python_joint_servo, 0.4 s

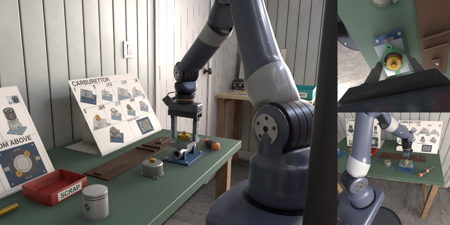R joints 22 34 94 0 51 -122, 457 -159 80, 2 -1 -100, 98 17 2, 69. Torso joints 480. Base. Camera -160 664 382, 63 -75 -21, -77 -64 0
arm.servo_j([0.381, 0.588, 1.649, 0.001, 0.885, -2.127])
arm.gripper.move(0.069)
torso.move(0.480)
base.move(0.000, 0.000, 0.000)

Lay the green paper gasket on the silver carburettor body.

arm.servo_j([0.382, 0.594, 1.649, 0.000, 0.880, -2.128])
arm.gripper.move(0.084)
